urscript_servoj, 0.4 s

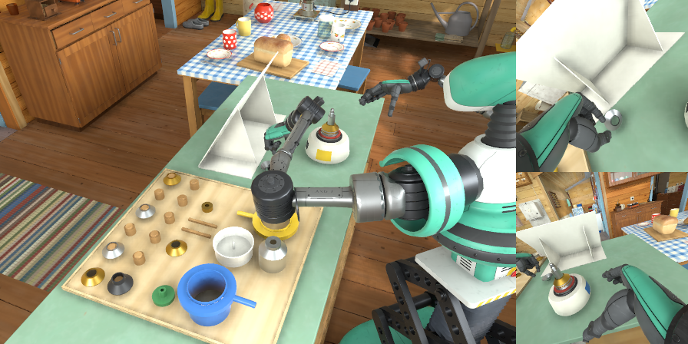R joints 67 37 -39 84 -84 63 -161, 612 -72 139, -28 71 -65, 92 39 4, 96, tips 15 -12 123, 21 106 124, 4 106 125, -13 107 122, -28 104 102. L joints 80 67 -63 115 48 -93 80, 545 323 85, 0 -1 -100, -78 -63 1, 8, tips 15 -31 124, 15 -63 125, 6 -44 74, -10 -40 66, -21 -39 60. Torso joints 166. Base. Camera -422 748 858, 73 -27 -63, -35 -94 0
servoj([1.1719, 0.6535, -0.6883, 1.4662, -1.4721, 1.0995, -2.8094]) # right
rq_move(0) # right
set_thumb([0.015, -0.012, 0.123]) # right
set_index([0.021, 0.106, 0.124]) # right
set_middle([0.004, 0.106, 0.125]) # right
set_ring([-0.013, 0.107, 0.122]) # right
set_little([-0.028, 0.104, 0.102]) # right
servoj([1.3979, 1.1766, -1.1014, 2.0105, 0.8377, -1.6280, 1.3983]) # left
rq_move(234) # left
set_thumb([0.015, -0.031, 0.124]) # left
set_index([0.015, -0.063, 0.125]) # left
set_middle([0.006, -0.044, 0.074]) # left
set_ring([-0.010, -0.040, 0.066]) # left
set_little([-0.021, -0.039, 0.060]) # left
set_torso([0.166])
set_base([0.000, 0.000, 0.0000])

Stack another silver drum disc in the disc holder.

servoj([1.3506, 1.1756, -1.1222, 1.9800, 0.7949, -1.5637, 1.4065]) # left
set_thumb([0.015, -0.030, 0.124]) # left
set_index([0.016, -0.064, 0.125]) # left
set_ring([-0.010, -0.040, 0.067]) # left
set_little([-0.022, -0.039, 0.060]) # left
set_base([0.000, 0.000, 0.0003])
